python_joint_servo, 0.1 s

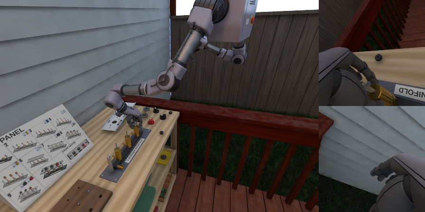R joints -13 21 129 14 -78 13, 399 -330 286, 0 0 -100, 100 0 0, 96, tips 15 -12 123, 26 105 124, 5 106 125, -16 106 122, -40 102 103. L joints 12 29 64 56 -104 -132, 340 439 99, 1 0 -100, 51 86 0, 14, tips 15 -26 124, 22 -65 126, 5 -45 63, -12 -43 56, -28 -40 51. Torso joints 692. Base. Camera -270 991 686, 53 -69 -49, -81 -59 -4
right.servo_j([-0.230, 0.363, 2.257, 0.237, -1.359, 0.230])
right.gripper.move(0.096)
right.move_thumb(0.015, -0.012, 0.123)
right.move_index(0.026, 0.105, 0.124)
right.move_middle(0.005, 0.106, 0.125)
right.move_ring(-0.016, 0.106, 0.122)
right.move_little(-0.040, 0.102, 0.103)
left.servo_j([0.212, 0.505, 1.117, 0.975, -1.820, -2.310])
left.gripper.move(0.014)
left.move_thumb(0.015, -0.026, 0.124)
left.move_index(0.022, -0.065, 0.126)
left.move_middle(0.005, -0.045, 0.063)
left.move_ring(-0.012, -0.043, 0.056)
left.move_little(-0.028, -0.040, 0.051)
torso.move(0.692)
base.move(0.000, 0.000, 0.000)

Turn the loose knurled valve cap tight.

right.servo_j([-0.229, 0.366, 2.257, 0.240, -1.358, 0.231])
left.servo_j([0.276, 0.434, 1.057, 0.776, -1.926, -2.546])
left.gripper.move(0.000)
left.move_thumb(0.016, -0.037, 0.121)
left.move_index(0.021, -0.054, 0.122)
